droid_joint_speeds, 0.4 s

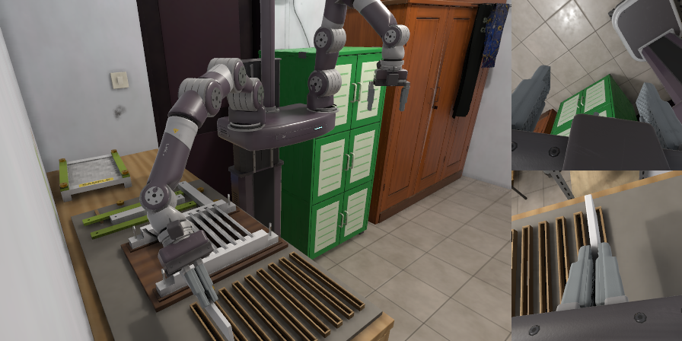R joints 56 62 28 47 -107 -42 -110, 514 -595 128, 73 7 -68, 0 -99 -10, 7. L joints 5 4 -6 133 0 49 -50, 327 209 354, 0 0 -100, -71 -70 0, 94. Torso joints 848. Base. Camera 948 -782 592, -75 53 -39, 58 81 -2

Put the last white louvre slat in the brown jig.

[0.45, -0.08, -0.07, 0.17, -0.33, -0.59, 0.26, 1.00, 0.00, 0.01, 0.00, -0.01, 0.00, 0.00, 0.00, 0.00, 0.000, 0.000, 0.000, 0.000]
